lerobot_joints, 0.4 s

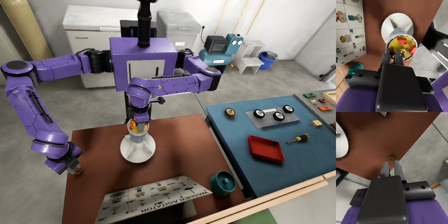R joints 111 64 69 94 -48 -105 17, 524 -358 181, 0 0 -100, 70 -71 0, 17. L joints 105 4 94 83 -36 -119 31, 435 -85 269, 0 0 -100, -100 0 0, 14. Torso joints 662. Base. Camera 816 -153 829, -59 29 -75, 28 95 15
{"right_j1.pos": 110.6, "right_j2.pos": 63.7, "right_j3.pos": 69.2, "right_j4.pos": 94.4, "right_j5.pos": -47.9, "right_j6.pos": -105.4, "right_j7.pos": 17.5, "right_grip.pos": 18, "left_j1.pos": 104.5, "left_j2.pos": 4.1, "left_j3.pos": 93.9, "left_j4.pos": 83.2, "left_j5.pos": -35.9, "left_j6.pos": -119.0, "left_j7.pos": 30.7, "left_grip.pos": 15, "t1.pos": 662.5, "forward.pos": 0.0, "left.pos": 0.0, "turn_left.pos": 0.0}

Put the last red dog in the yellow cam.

{"right_j1.pos": 110.6, "right_j2.pos": 63.8, "right_j3.pos": 69.2, "right_j4.pos": 94.4, "right_j5.pos": -48.0, "right_j6.pos": -105.4, "right_j7.pos": 17.5, "right_grip.pos": 18, "left_j1.pos": 103.1, "left_j2.pos": 4.6, "left_j3.pos": 93.1, "left_j4.pos": 84.4, "left_j5.pos": -38.1, "left_j6.pos": -117.1, "left_j7.pos": 30.1, "left_grip.pos": 13, "t1.pos": 662.5, "forward.pos": 0.0, "left.pos": 0.0, "turn_left.pos": 0.0}
